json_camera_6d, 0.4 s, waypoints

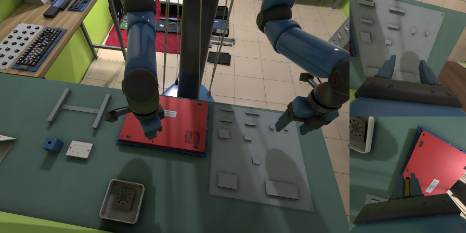R -77 49 586, -2 51 86, -42 -78 46, 18. L 359 35 566, -1 52 85, 99 14 -7, 63. Base. Camera 633, 2 -52 -86
{"right": {"position": [-0.077, 0.049, 0.586], "rotation": [-0.906, 0.353, -0.233, -0.422, -0.782, 0.459], "gripper": 0.018}, "left": {"position": [0.359, 0.035, 0.566], "rotation": [0.157, -0.843, 0.514, 0.987, 0.141, -0.071], "gripper": 0.063}, "base": [0.000, 0.000, 0.000]}

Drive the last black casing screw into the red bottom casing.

{"right": {"position": [-0.078, 0.051, 0.587], "rotation": [-0.248, 0.829, -0.501, -0.969, -0.221, 0.112], "gripper": 0.000}, "left": {"position": [0.359, 0.035, 0.566], "rotation": [0.148, -0.847, 0.511, 0.989, 0.136, -0.061], "gripper": 0.063}, "base": [0.000, 0.000, 0.000]}
